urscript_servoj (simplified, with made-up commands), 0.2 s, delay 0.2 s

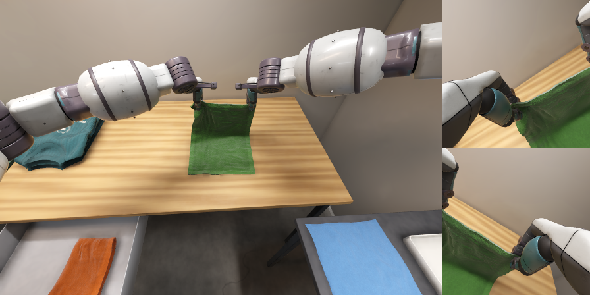R joints 118 37 -121 98 47 -50 85, 826 -131 1020, 13 0 -99, 99 0 13, 0, tips 21 46 154, 31 64 155, 7 60 153. L joints 91 38 -83 98 38 -69 68, 825 102 1021, 12 0 -99, -99 -2 -12, 0, tips 23 -49 153, 32 -64 155, 11 -63 156. Torso joints 526. Base. Head 0 49. Camera 159 0 1498, 66 0 -75, 0 -100 0
right: servoj([2.0666, 0.6391, -2.1151, 1.7129, 0.8256, -0.8706, 1.4874])
right: rq_move(255)
right: set_thumb([0.021, 0.046, 0.154])
right: set_index([0.031, 0.064, 0.155])
right: set_middle([0.007, 0.060, 0.153])
left: servoj([1.5949, 0.6689, -1.4523, 1.7049, 0.6700, -1.1996, 1.1837])
left: rq_move(255)
left: set_thumb([0.023, -0.049, 0.153])
left: set_index([0.032, -0.064, 0.155])
left: set_middle([0.011, -0.063, 0.156])
set_torso([0.526])
set_base([0.000, 0.000, 0.0000])
set_head([0.0000, 0.8506])

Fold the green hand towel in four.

right: servoj([2.0459, 0.7135, -2.1179, 1.8956, 0.5512, -0.9645, 1.6807])
right: rq_move(254)
right: set_thumb([0.027, 0.086, 0.135])
right: set_index([0.028, 0.035, 0.142])
right: set_middle([0.007, 0.051, 0.148])
left: servoj([1.5556, 0.7376, -1.4789, 1.8855, 0.4724, -1.2308, 1.3408])
left: set_thumb([0.026, -0.087, 0.135])
left: set_index([0.028, -0.039, 0.142])
left: set_middle([0.007, -0.048, 0.147])
set_torso([0.525])
